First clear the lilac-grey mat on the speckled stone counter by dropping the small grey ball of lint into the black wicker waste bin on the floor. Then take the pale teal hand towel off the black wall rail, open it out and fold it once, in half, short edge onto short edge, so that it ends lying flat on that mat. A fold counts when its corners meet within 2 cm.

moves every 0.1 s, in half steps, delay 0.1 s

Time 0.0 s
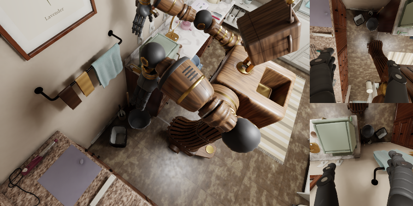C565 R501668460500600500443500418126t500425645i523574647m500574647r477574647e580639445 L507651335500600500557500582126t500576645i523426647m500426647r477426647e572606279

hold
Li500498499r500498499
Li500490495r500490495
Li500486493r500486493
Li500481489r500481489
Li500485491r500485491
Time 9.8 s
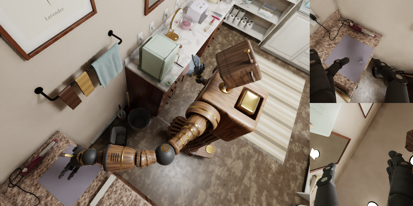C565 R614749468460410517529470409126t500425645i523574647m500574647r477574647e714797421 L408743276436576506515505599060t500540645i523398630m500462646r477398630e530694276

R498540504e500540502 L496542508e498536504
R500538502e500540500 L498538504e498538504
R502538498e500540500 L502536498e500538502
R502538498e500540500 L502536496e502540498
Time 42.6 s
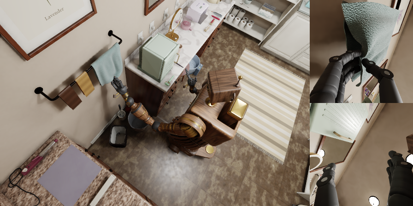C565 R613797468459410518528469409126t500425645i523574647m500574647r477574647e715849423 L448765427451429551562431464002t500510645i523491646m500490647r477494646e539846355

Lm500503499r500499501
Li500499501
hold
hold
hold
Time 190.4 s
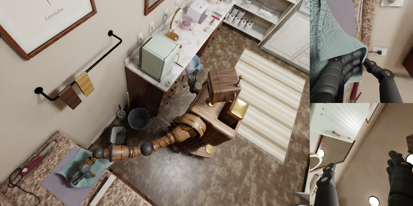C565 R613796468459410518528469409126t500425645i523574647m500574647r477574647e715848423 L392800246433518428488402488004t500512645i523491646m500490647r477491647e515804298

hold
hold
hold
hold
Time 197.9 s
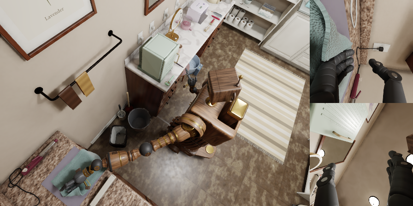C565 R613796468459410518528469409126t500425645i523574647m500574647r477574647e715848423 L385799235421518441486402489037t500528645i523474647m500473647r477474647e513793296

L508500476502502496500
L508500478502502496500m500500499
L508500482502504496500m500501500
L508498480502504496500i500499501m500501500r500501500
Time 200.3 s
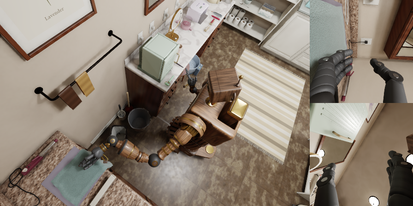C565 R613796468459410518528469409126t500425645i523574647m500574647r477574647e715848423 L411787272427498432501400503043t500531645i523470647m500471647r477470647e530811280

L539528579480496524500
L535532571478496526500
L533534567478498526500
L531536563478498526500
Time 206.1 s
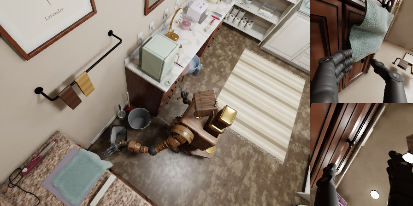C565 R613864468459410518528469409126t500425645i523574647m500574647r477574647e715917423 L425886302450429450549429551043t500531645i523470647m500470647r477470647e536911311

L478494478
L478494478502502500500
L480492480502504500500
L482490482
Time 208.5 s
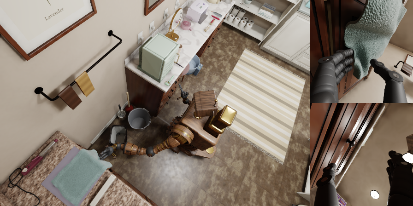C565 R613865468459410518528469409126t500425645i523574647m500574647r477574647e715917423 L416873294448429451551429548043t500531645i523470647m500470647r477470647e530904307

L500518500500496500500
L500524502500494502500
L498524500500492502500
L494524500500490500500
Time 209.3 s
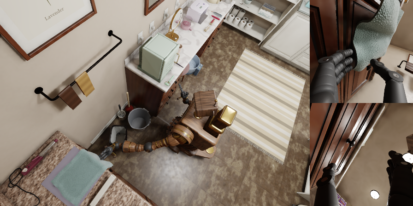C565 R613865468459410518528469409126t500425645i523574647m500574647r477574647e715917423 L415881293455429446546430554043t500531645i523470647m500470647r477470647e524901318

hold
L500500500
hold
L500500500500498500500
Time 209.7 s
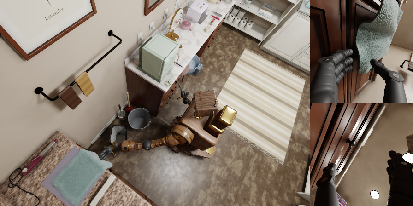C565 R613865468459410518528469409126t500425645i523574647m500574647r477574647e715917423 L414882293456429445544429556043t500531645i523470647m500470647r477470647e522899321

hold
hold
hold
hold
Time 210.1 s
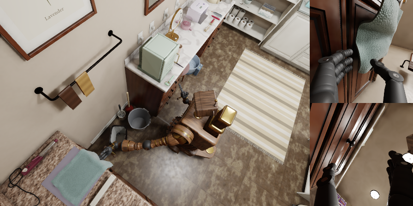C565 R613865468459410518528469409126t500425645i523574647m500574647r477574647e715917423 L414883293457429444543429556043t500531645i523470647m500470647r477470647e521898322

hold
hold
hold
L498490500
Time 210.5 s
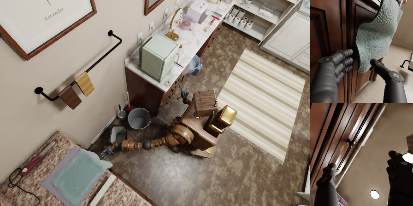C565 R613865468459410518528469409126t500425645i523574647m500574647r477574647e715917423 L414882293457429444543429556043t500531645i523470647m500470647r477470647e521898322

L496480500
L496474500
L498474500
L498474500
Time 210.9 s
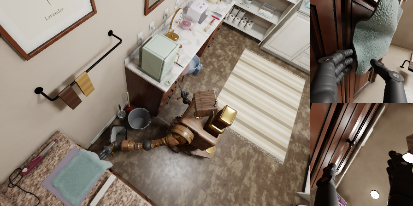C565 R613865468459410518528469409126t500425645i523574647m500574647r477574647e715917423 L413879293457429444543429556043t500531645i523470647m500470647r477470647e521898320

L500474500
L500474500
L500476500
L500486500
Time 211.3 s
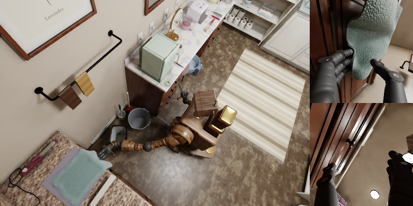C565 R613865468459410518528469409126t500425645i523574647m500574647r477574647e715917423 L413874293457429444543429556043t500531645i523470647m500470647r477470647e522899318

hold
hold
L502498500
hold
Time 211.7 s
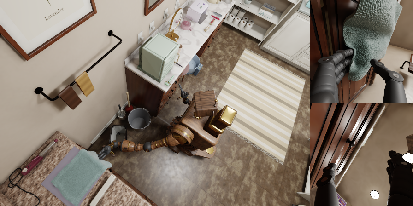C565 R613865468459410518528469409126t500425645i523574647m500574647r477574647e715917423 L413872293457429444543429556043t500531645i523470647m500470647r477470647e523899317

hold
hold
hold
hold
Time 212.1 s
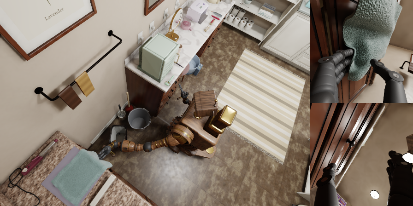C565 R613865468459410518528469409126t500425645i523574647m500574647r477574647e715917423 L413872293457429444543429556043t500531645i523470647m500470647r477470647e523899317

hold
hold
hold
hold
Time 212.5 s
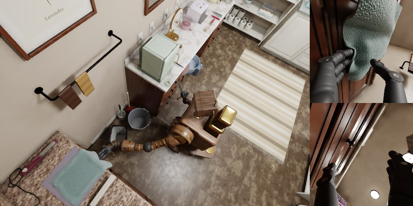C565 R613865468459410518528469409126t500425645i523574647m500574647r477574647e715917423 L413872293457429444543429556043t500531645i523470647m500470647r477470647e523899317

hold
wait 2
L500510500
L502520502
L502528502504500500500
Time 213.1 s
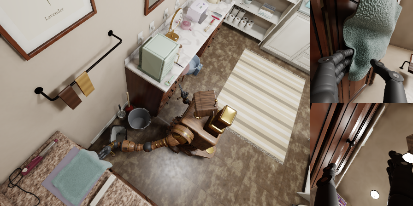C565 R613865468459410518528469409126t500425645i523574647m500574647r477574647e715917423 L413873293457429444543430556043t500531645i523470647m500470647r477470647e523899317

L504528500506502500500
L508526498510502504500
L510522496516502508500
L510518494524502510500
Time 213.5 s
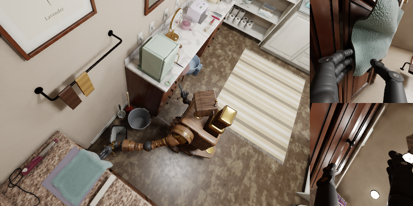C565 R613865468459410518528469409126t500425645i523574647m500574647r477574647e715917423 L414879293457431442544428553043t500531645i523470647m500470647r477470647e523900319

L514516490528502515500
L514512488528502517500
L512510486530500517500
L512506486530502517500
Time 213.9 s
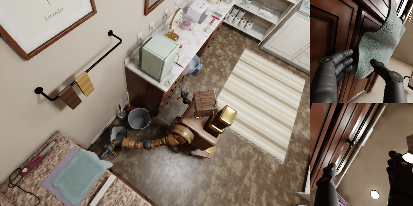C565 R613865468459410518528469409126t500425645i523574647m500574647r477574647e715917423 L417883291462439430553424538043t500531645i523470647m500470647r477470647e522900322

L510504488530502517500
L508502488530502517500
L508496490530502519500
L506490490528504519500
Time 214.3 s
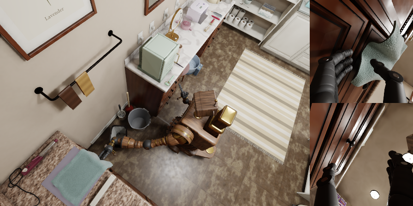C565 R613865468459410518528469409126t500425645i523574647m500574647r477574647e715917423 L419884288468452418563425520043t500531645i523470647m500470647r477470647e522899323

L502484490524504516500
L502478492518504512500
L502472496514502508500
L500472498508502502500
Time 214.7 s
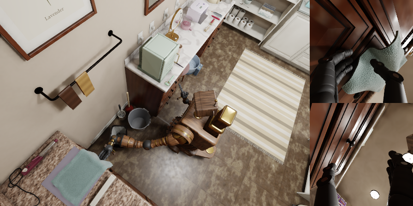C565 R613865468459410518528469409126t500425645i523574647m500574647r477574647e715917423 L420881286471464411572431505043t500531645i523470647m500470647r477470647e522899322

L500474500
L500484500
hold
hold
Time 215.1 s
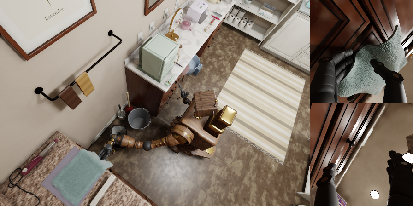C565 R613865468459410518528469409126t500425645i523574647m500574647r477574647e715917423 L420877286470467410573431501043t500531645i523470647m500470647r477470647e522898320

hold
hold
L502500498500502500500
hold
L500498500
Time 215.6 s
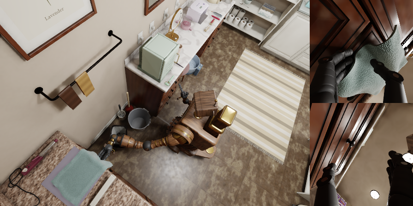C565 R613865468459410518528469409126t500425645i523574647m500574647r477574647e715917423 L421876286470467411573431501043t500531645i523470647m500470647r477470647e522899319

hold
hold
hold
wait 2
L504498506
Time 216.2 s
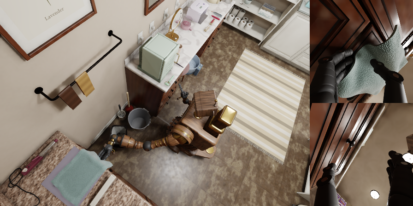C565 R613865468459410518528469409126t500425645i523574647m500574647r477574647e715917423 L420876286470467411573431501043t500531645i523470647m500470647r477470647e522899319

L508496514
L510496518
L510496518
L512496518
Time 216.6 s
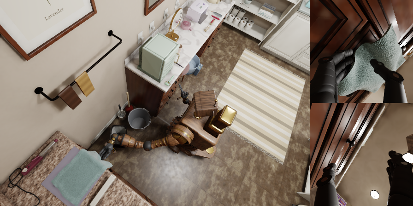C565 R613865468459410518528469409126t500425645i523574647m500574647r477574647e715917423 L422876289469467411573431501043t500531645i523470647m500470647r477470647e523900320

L512496518
L510496518
L508496516
L506496510
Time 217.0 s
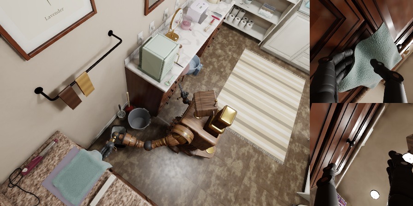C565 R613865468459410518528469409126t500425645i523574647m500574647r477574647e715917423 L424875293469467411573431501043t500531645i523470647m500470647r477470647e524902321

hold
hold
hold
hold
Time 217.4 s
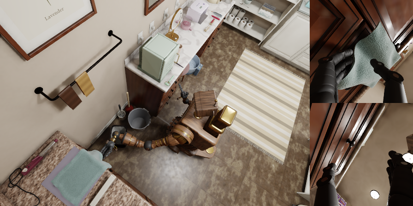C565 R613865468459410518528469409126t500425645i523574647m500574647r477574647e715917423 L425875294469467411573431501043t500531645i523470647m500470647r477470647e524902321

hold
hold
hold
hold
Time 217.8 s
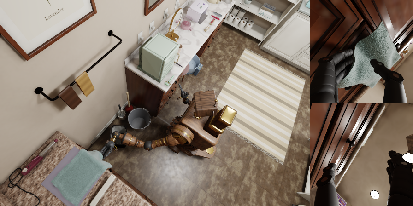C565 R613865468459410518528469409126t500425645i523574647m500574647r477574647e715917423 L425875294470467411573431501043t500531645i523470647m500470647r477470647e524902321

hold
hold
hold
hold
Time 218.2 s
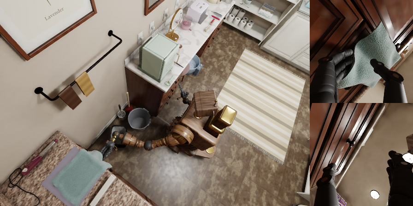C565 R613865468459410518528469409126t500425645i523574647m500574647r477574647e715917423 L425875293470467411573431501043t500531645i523470647m500470647r477470647e524902321

hold
L498498494496514502500
L498498490494530504500
L500500488492536504500
L500500490488534502500
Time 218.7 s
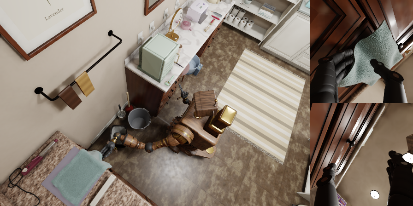C565 R613865468459410518528469409126t500425645i523574647m500574647r477574647e715917423 L424875292461464415573432495043t500531645i523470647m500470647r477470647e528905314

L498500490486534502500
L498498490484534500500
L500494492478530498500
L500492494474526498500
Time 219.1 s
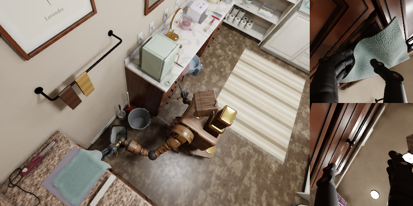C565 R613865468459410518528469409126t500425645i523574647m500574647r477574647e715917423 L424874291441456432571432482043t500531645i523470647m500470647r477470647e537905297

L500496494472524497500
L498498494470520495500
L498496496468516495500
L500494498466512497500
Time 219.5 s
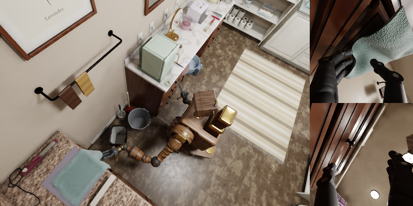C565 R613865468459410518528469409126t500425645i523574647m500574647r477574647e715917423 L423873290429446454566426485043t500531645i523470647m500470647r477470647e543899282

L502492502464508499500
L502492504464506501500
L500494502464504503500
L500494500466502503500
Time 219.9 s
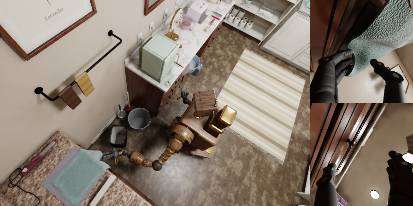C565 R613865468459410518528469409126t500425645i523574647m500574647r477574647e715917423 L423872291426437475565424500043t500531645i523470647m500470647r477470647e545893274

L500496500478502502500
hold
hold
hold
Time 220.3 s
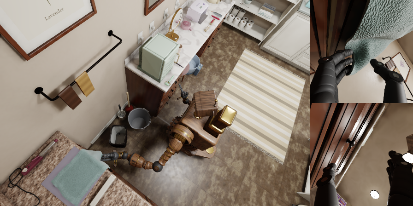C565 R613865468459410518528469409126t500425645i523574647m500574647r477574647e715917423 L423871291427433487566425512043t500531645i523470647m500470647r477470647e545891272

hold
hold
hold
hold
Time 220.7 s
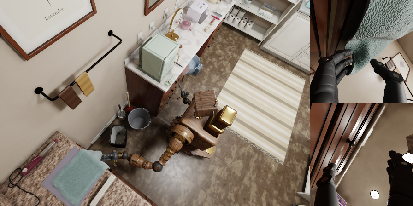C565 R613865468459410518528469409126t500425645i523574647m500574647r477574647e715917423 L423871291427433487566426512043t500531645i523470647m500470647r477470647e545891272

hold
L500502500514498500500
L500504500526498500500
L498504502530498501500
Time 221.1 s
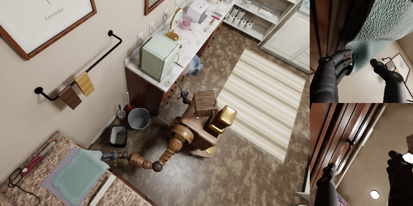C565 R613865468459410518528469409126t500425645i523574647m500574647r477574647e715917423 L423871291427434484566425509043t500531645i523470647m500470647r477470647e545892273

L496504502532498503500
L496504504532496501500
L494504504532496501500
L492502506532496501500
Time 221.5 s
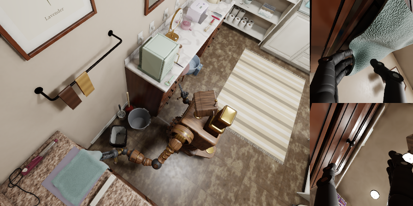C565 R613865468459410518528469409126t500425645i523574647m500574647r477574647e715917423 L422873291428439467566425493043t500531645i523470647m500470647r477470647e544897279

L488504508532496501500
L486500510530494499500
L484498514530494499500
L484498516528492497500
